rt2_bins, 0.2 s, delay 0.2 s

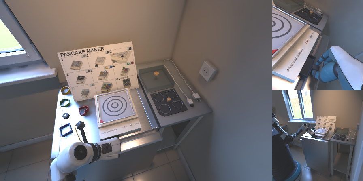R 395 -502 883, 23 -1 -97, 2 -100 1, 3, tips 15 34 124, 16 59 125, 6 45 63, -10 42 56, -22 42 51. Base. Camera 194 -560 1503, 62 -17 -77, -26 -97 0

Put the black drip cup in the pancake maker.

0 133 128 127 128 127 128 255 128 128 128 128 128 128 128 128 128 128 128 128 128 128 128 128 128 128
